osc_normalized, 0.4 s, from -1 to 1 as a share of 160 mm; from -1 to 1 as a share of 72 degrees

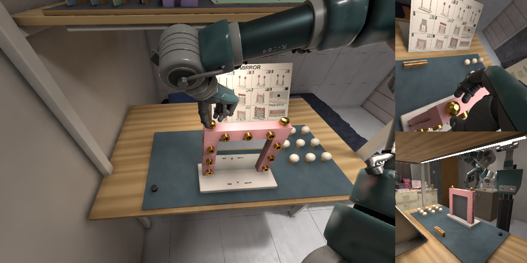R 441 -166 302, 0 0 -100, 45 -89 0, 29, tips 13 25 123, 24 69 125, 5 68 125, -10 42 57, -22 41 52. Base. Head -17 45. Camera 130 -27 592, 68 -21 -71, -29 -96 0

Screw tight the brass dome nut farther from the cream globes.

[-0.011, -0.007, -0.002, 0.001, 0.003, 0.607, 0.35, 0.010, 0.002, 0.008, 0.000, 0.000, 0.000, 0.000, 0.005, 0.007, 0.001, -0.002, 0.029, 0.009, -0.019, 0.036, 0.000, 0.000, 0.000, 0.000, 0.000]
